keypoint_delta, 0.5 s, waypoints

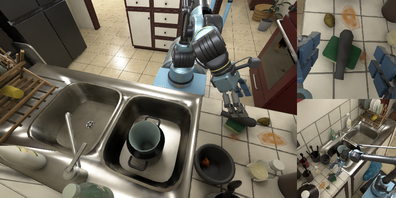R 315 424 289, 58 73 -35, -51 0 -86, 92. Camera 1385, -6 79 61, 100 7 0

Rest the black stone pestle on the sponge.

R470442517513501525485501477
